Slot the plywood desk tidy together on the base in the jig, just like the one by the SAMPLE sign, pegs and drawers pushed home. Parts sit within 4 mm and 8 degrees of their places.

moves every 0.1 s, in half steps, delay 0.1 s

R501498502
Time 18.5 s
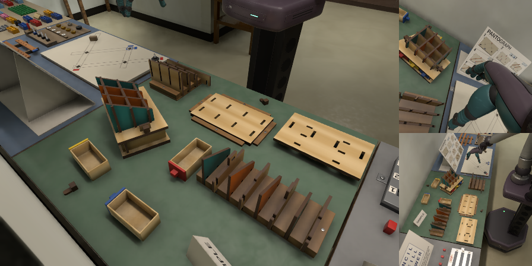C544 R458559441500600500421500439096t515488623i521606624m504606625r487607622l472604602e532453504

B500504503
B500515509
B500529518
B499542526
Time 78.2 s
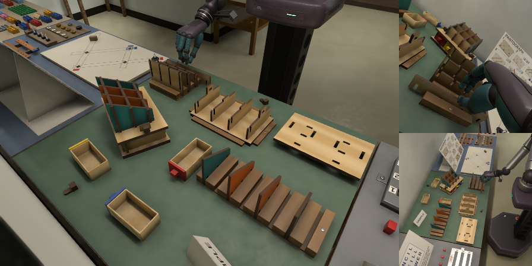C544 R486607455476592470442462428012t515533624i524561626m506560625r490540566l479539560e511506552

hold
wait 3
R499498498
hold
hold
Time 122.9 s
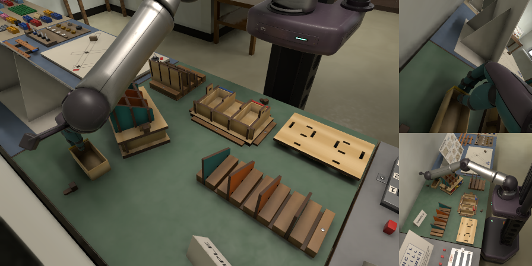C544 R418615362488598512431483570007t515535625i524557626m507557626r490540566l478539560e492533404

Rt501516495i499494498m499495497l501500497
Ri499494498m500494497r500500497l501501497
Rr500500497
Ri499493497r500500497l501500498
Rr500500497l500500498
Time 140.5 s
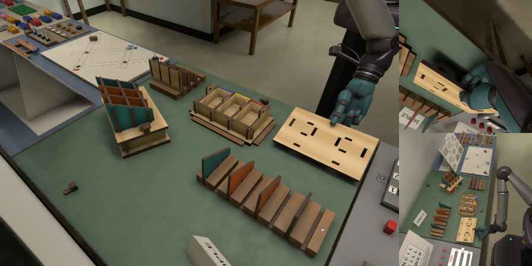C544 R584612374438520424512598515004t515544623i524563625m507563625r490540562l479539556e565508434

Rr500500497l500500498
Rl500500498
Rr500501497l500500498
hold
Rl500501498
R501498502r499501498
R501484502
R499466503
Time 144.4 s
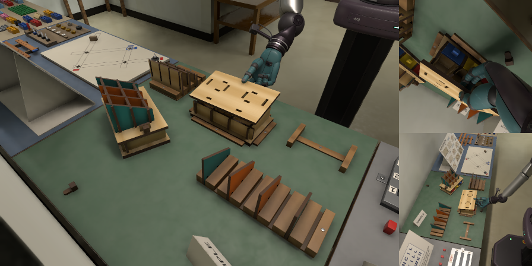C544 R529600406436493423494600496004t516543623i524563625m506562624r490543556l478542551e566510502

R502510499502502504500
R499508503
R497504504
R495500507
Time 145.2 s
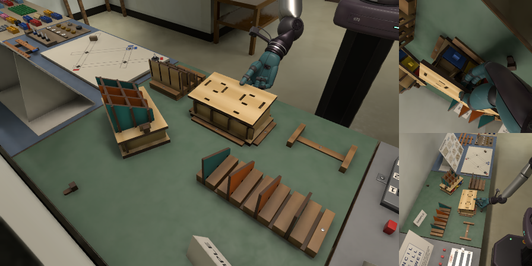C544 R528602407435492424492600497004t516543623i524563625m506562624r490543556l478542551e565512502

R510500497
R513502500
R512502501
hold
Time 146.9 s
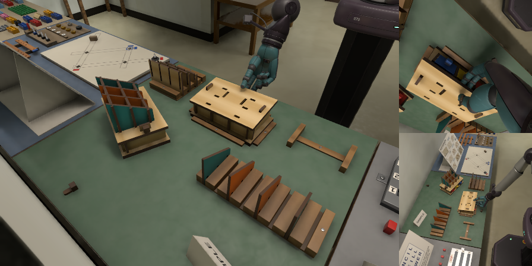C544 R529605406442536427522593528017t515536623i524568625m506568625r490543556l478542551e573482470

R497496495526502480500r500497504l501498505
R501498502521500484500m501500500r500498504l500499504
R506502508t500499500
R509504513t500499500i500498500
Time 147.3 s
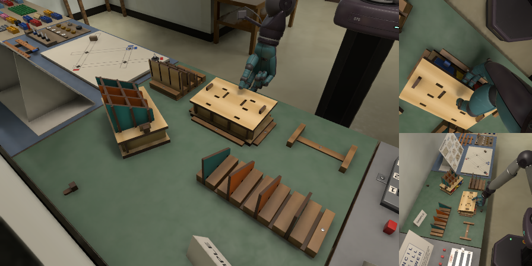C544 R528605405446552434533585540027t515527624i524570626m506570625r490540562l478539556e581476450

R510506515504500498500r500501502l501500501
R511506517i500498500m500499500
R513504516
R515500515i500498499
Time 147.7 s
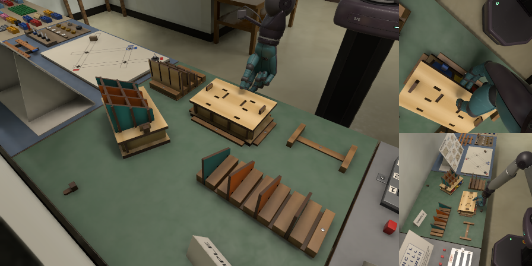C544 R530606407448557436536582544028t515527624i524569626m507570625r490540565l479539559e582475448

R515498515i500498499m500499500
R513496516i500499500m500498500
hold
R506496508
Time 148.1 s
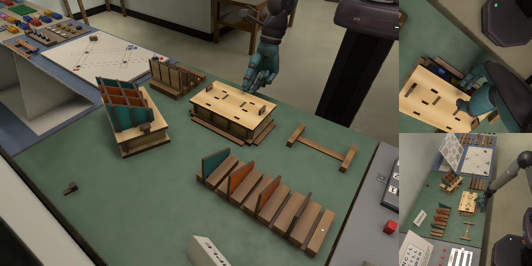C544 R532607410448557436536582544026t515527624i524567625m507568625r490540566l479539559e583475450

hold
hold
hold
R501482502
R501462502
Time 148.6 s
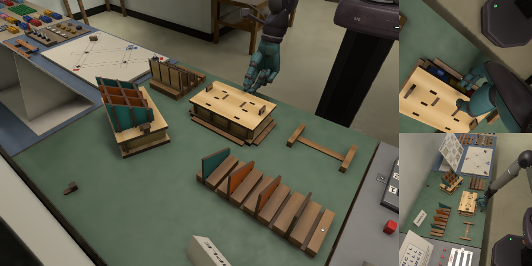C544 R532606411448557436536582544025t515527624i524567625m507567625r490540566l479539559e583474450

R501434502
R501414502e565450511
R503400501e575446514
R503396501e578448515
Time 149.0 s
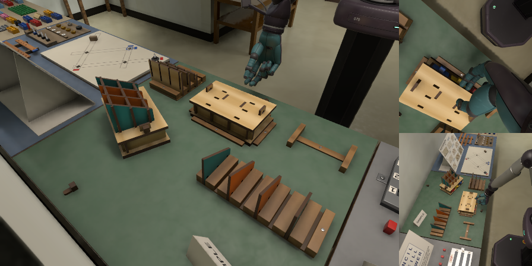C544 R532598411448557436536582544025t515527624i524567625m507567625r490540566l479539559e589469451

R503410501e567458512
R500430500e550470510
R500456500
hold
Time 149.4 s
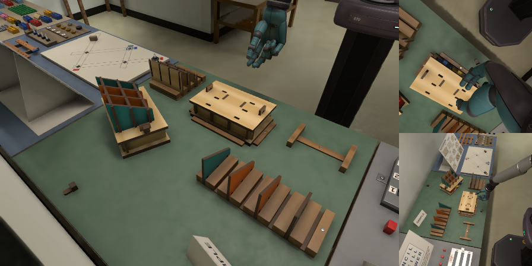C544 R532583411448557436536582545025t515527624i524567625m507567625r490540566l479539559e600462453

hold
hold
hold
R501498502
B505496500
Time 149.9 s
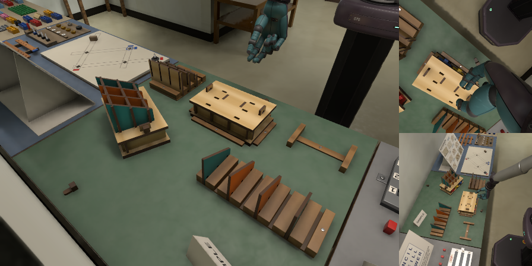C544 R532581410448557436536582545025t515527624i524567625m507567625r490540566l479539559e602461453

B513489500
B522482500
B531475499
B538469499
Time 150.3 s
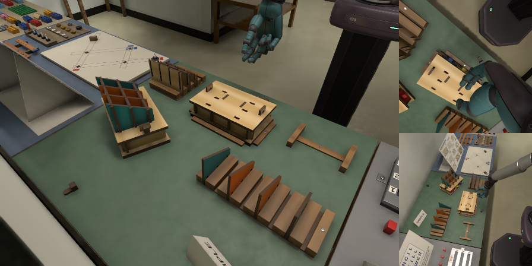C544 R527580409448557436536582544025t515527624i524567625m507567625r490540566l479539559e596461452

B544464500
B548460500
B551458499
B551458499
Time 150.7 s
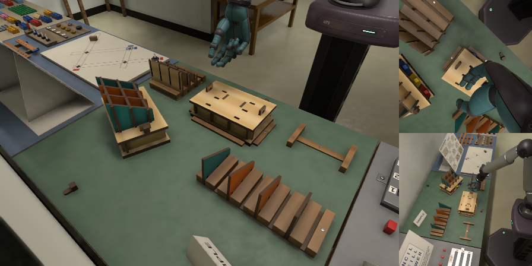C544 R503581405448557436536582544025t515527624i524567625m507567625r490540566l479539559e573461448

B550459499
B548461500
B544464500
B538469500
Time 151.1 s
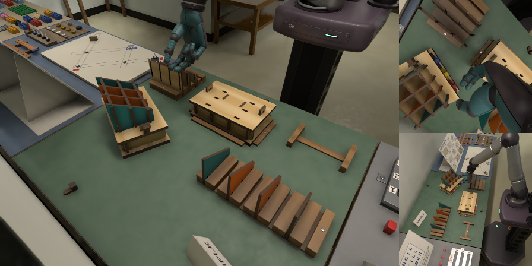C544 R475581400448557437536582544025t515527624i524567625m507567625r490540566l479539559e546461442

B530475499
B522482499
B513489500
hold
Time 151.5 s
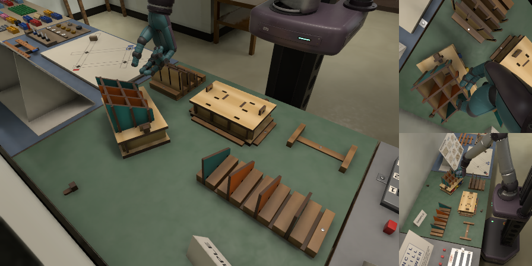C544 R458581396448557437536582544025t515527624i524567625m507567625r490540566l479539559e529461439

hold
hold
hold
hold
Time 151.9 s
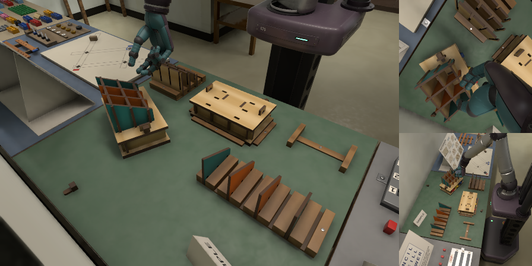C544 R457580396448557436536582544025t515527624i524567625m507567625r490540566l479539559e527461439

hold
hold
hold
Rt500498501i500504501m499499499
Rt500488502i499515503m499488491
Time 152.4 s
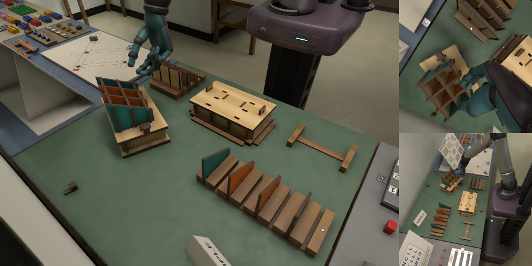C544 R457581396448557437536582544025t515526624i524567625m507567625r490540566l479539559e527461439

Rt500475501i497528501m499477473
Rt500467499i493531498m500479459
Rt501473497i493523496m501491465
Rm501499477
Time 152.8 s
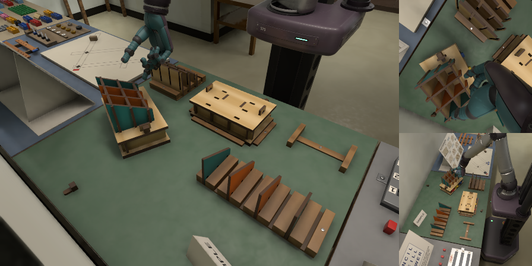C544 R457581396448557437536582544058t515498626i519599626m506543590r490540566l479539559e527461439

Rt500494498
hold
Rt499504501i499499501
R498494496502496499500t500517501i499489501
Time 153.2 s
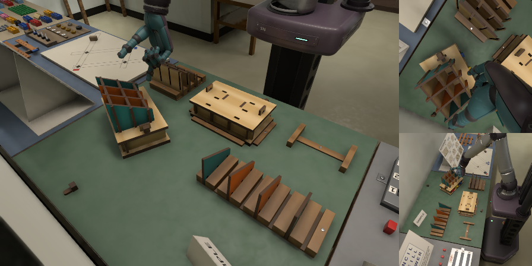C544 R457581396448557437536582544071t515488623i516605624m506544575r490540566l479539559e527461439

R493486488505492497500
R484478474512484496500t500512500i500487500
R475472461518478495500t500512500i500488500
R465470446527468495500t500514500i500487500
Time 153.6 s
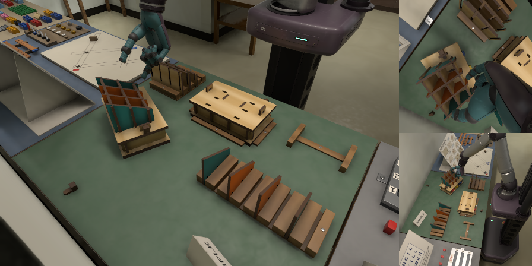C544 R455579393452560436535580549047t515505624i515591625m506544575r490540566l479539559e527461437

R457468432533460494500t500514500i500487500
R452470421538456496500t500511500i500488500
R449472416539452497500t500509500i500488500
R450476413541452501500t500498500i500498500
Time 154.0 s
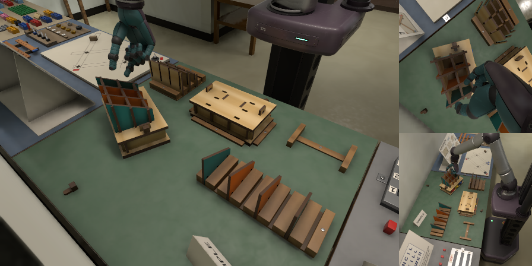C544 R449575383468573439524568569023t515521624i515575625m506544575r490540566l479539559e524464429

R450482413540450504500t501506499i501492499m500500498r500500499l500500499
R451488411540450508500t500501500i500498500m500500499r500500501l500500501
R451496411540450511500t501509499i501492499m500500499r500500499l500500499e467570420
R452504410540450515500t500499500i500501500m500500501r500500501l500500501e470574418
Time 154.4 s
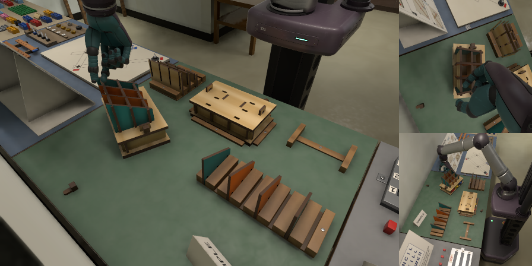C544 R441572369482585450502551586016t515525624i516568625m506544573r490540566l479539559e518473417

R452512410537452519500t500507498i500493498m500500499r500500499l500500499
R453522412536452522500t499500500i499501500m500500501r500500501l500500501
R453534412534450525500t500508499i500493499m500500499r500500499l500500499
R456550412532450526500t501513497i502488497m500500497r500500497l501500497
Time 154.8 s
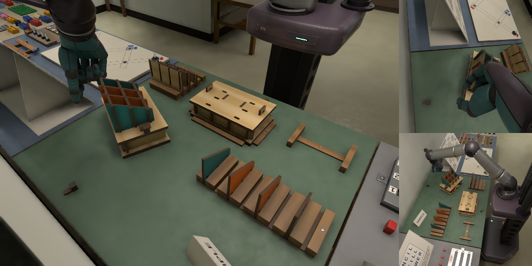C544 R434575355486592465473531591010t515529623i515565624m506544573r490540566l479539559e514485404

R457566414528452528500t500496501i500503501m500500499r500500499l501500500
R462584423524456528500m500500502r500500502
R467600434518462526500m500500502r500500502l500500502
R475612448514470522500i499503501m500500502r500500502
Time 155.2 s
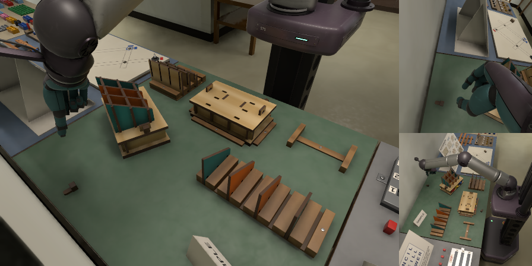C544 R427586342480595475447511584011t515528624i516566625m506544573r490540565l479539559e513500391

R480618463509476518500
R487612475506484511500
R491602487502490508500
R496580493
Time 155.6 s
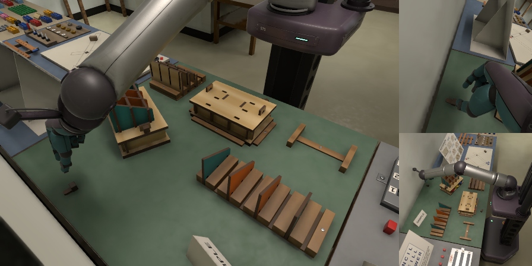C544 R423602336475594478437501578014t515526624i515567626m507543574r490540566l479539559e513516384

R499560498
R500536500
hold
hold
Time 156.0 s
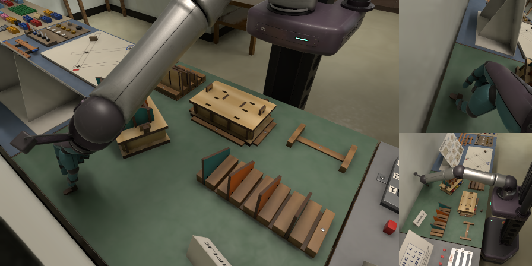C544 R423614335474594478435500576014t515526624i515567626m507543574r490540566l479539559e512525382

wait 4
R500500504
hold
hold
R502498504
hold
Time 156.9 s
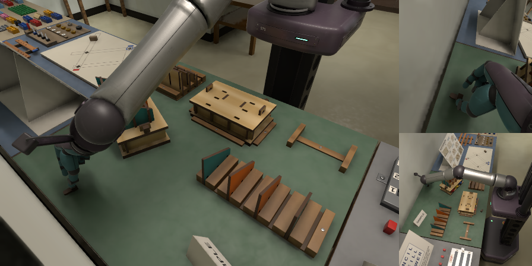C544 R423614335474594478435500576014t515526624i515567626m507543574r490540566l479539559e512525382

hold
hold
R501514502
R501528502
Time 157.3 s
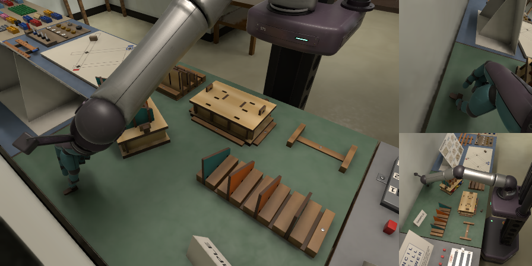C544 R423614335474594478435500576014t515526624i515567626m507543574r490540566l479539559e512525382

R501540502502500499500
R501540502
R501528502
hold
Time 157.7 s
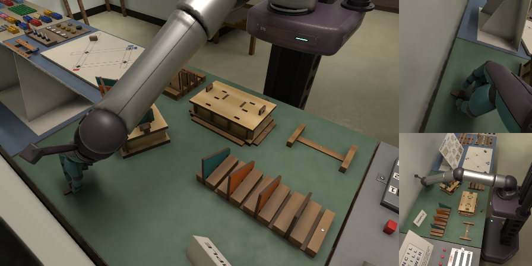C544 R423619335474594478435500576014t515526624i515567626m507543574r490540566l479539559e512530382

hold
Rt500505500i500494500
hold
Rt500505500i501494500
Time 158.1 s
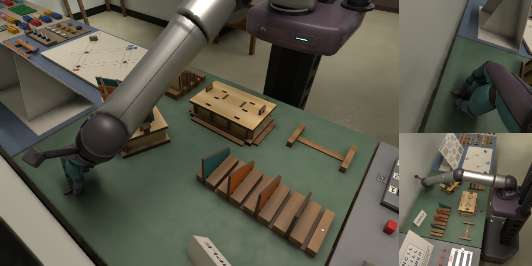C544 R423621335474594479435500576011t515528624i515565626m507543574r490540566l479539559e512532382

Rt500504500i501493500
Rt500504500i501494500
Rt499500500i500498500
Rt500506498i501494497m500500499r500501499
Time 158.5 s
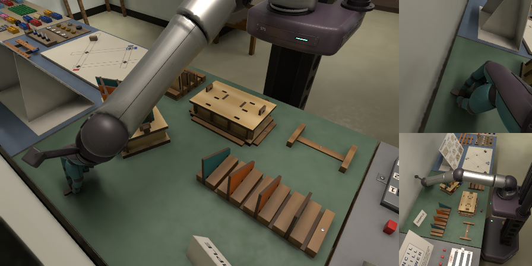C544 R423621335474594479435500576005t515531625i516559627m507544574r490540566l479539559e512532382

Rt501511496i502489495m500500497r500500497l500500498
Rt502516495i502486494
Rm500500497r500500497l501500497
Rt502514496m500500497r500500497
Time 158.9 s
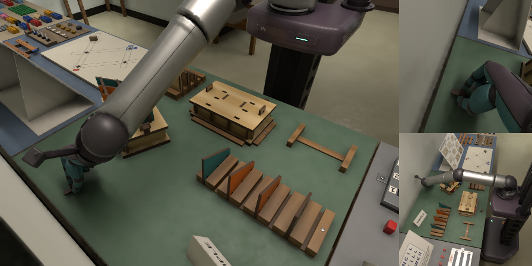C544 R423621335474594479435500576003t515532624i516558625m507544572r490540564l479539558e512532382

Rm500500497r500500497l501501498
Ri502487496m500500497r500500497l500500498
hold
Rm500500497r500500497l500500498
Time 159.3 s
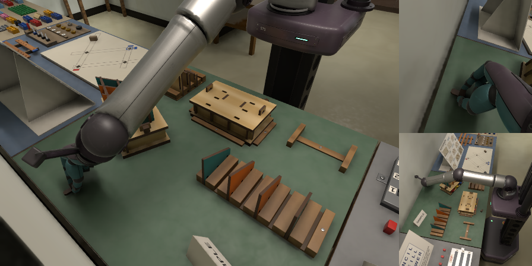C544 R423621335474594479435500576003t515532624i516558625m507544568r491540560l479540555e512532382

R502496504
R502482504m500500497l500501498
R501462502m500500497r499501498l500501498
R502436504e499452507
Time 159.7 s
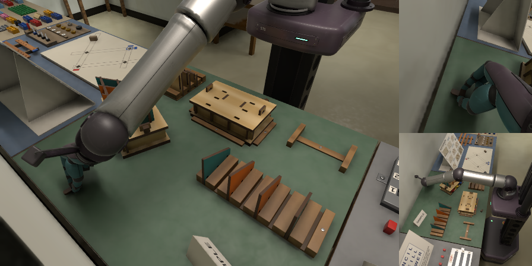C544 R423620335474594478435500576003t515532624i516558626m507544565r491540558l479540553e512531382

R503416505500498500500
R510390515500494500500m500501499r500502499l500501499
R520370526500486500500
R538362546500474500500
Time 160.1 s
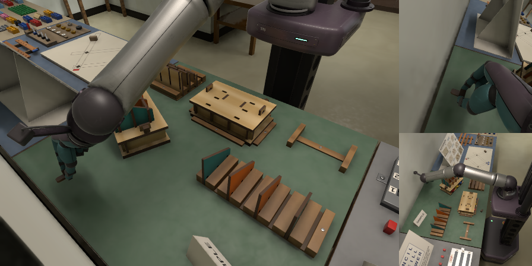C544 R423607336474594478434499575004t515532624i516558626m507545563r490542556l478541551e513521383

R556366568502462499500
R572386589502450499500e562316583
R586408604504440498500
R597434616504432498500
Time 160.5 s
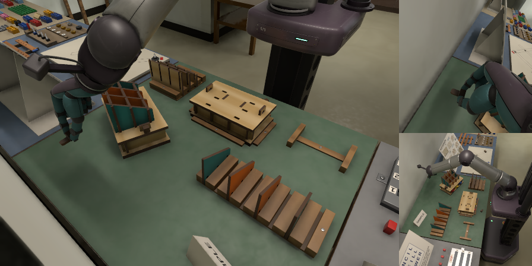C544 R432586346479594473420499560004t515533624i516558626m507545563r490542556l478542551e521492391

R605456621504430498500
R604476619504430498500
R600492612504434498500
R594504604504438495500
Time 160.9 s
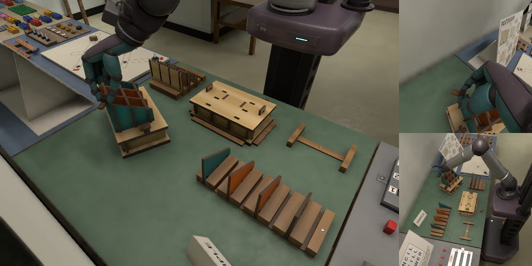C544 R448579364490595470403498525004t515533624i516558626m507545563r490542556l478542551e533471406

R589510596503444496500e577484484
R582514590503446496500e561496475
R583516592502444499500
R587522601501438502500
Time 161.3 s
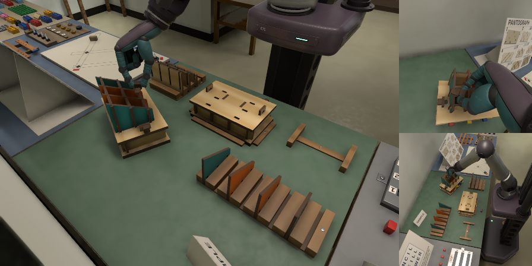C544 R462581379501595470400499494004t515533624i516558626m507545563r490542556l478542551e545466406

R595532612501434502500
R600542617501430502500
R602552616501428502500e424528497
R601562614500428500500e400546490
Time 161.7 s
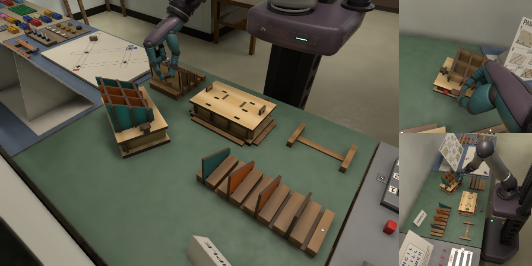C544 R477586396510596474409498459004t515533624i516558626m507545563r490542556l478542551e545466406

R594570606500434500500e380566486
R583576594500442500500
R566574574500454500500
R547568550499468498500
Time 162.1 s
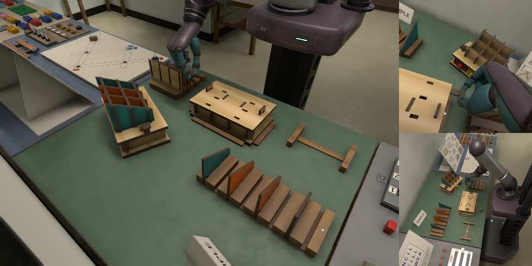C544 R492597412517596480429498430004t515533624i516558626m507545563r490542556l478542551e528475404

R527550529
hold
hold
hold
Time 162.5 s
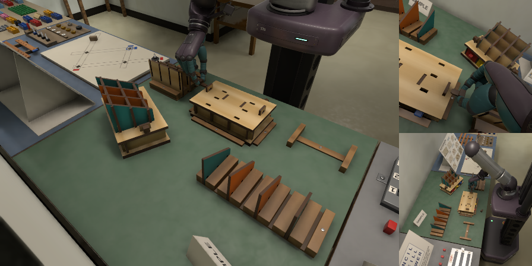C544 R496605417520596481437498423004t515533624i516558626m507545563r490542556l478542551e515484403

hold
R501500502
hold
R504502500
R506504494
R510506493500498500500
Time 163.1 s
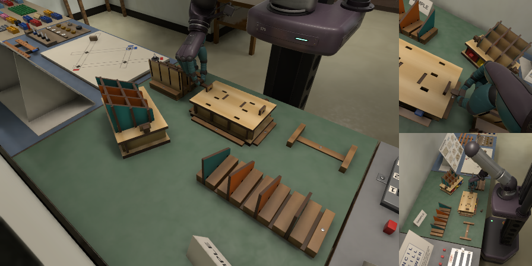C544 R496605417520596481437498423004t515533624i516558626m507545563r490542556l478542551e515485403

R509504491
R508502494
R507502496
hold
